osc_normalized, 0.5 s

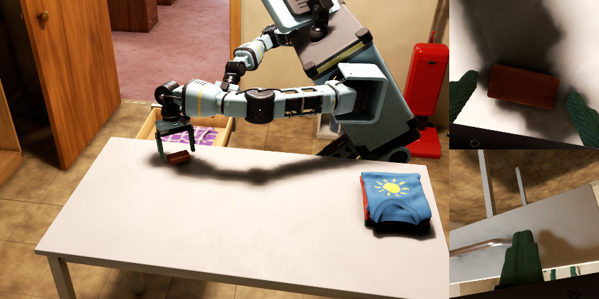R 503 -173 759, 41 71 -58, -86 51 1, 0. L 673 271 853, -9 24 -97, 93 36 1, 101. Base. Camera 603 1676 1813, -5 -82 -56, -100 7 -1

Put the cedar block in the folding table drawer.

[0.000, 0.000, 0.000, 0.000, 0.000, 0.000, 1.00, -0.006, 0.015, -0.068, 0.000, 0.000, 0.000, -0.83, 0.000, 0.000, 0.000]
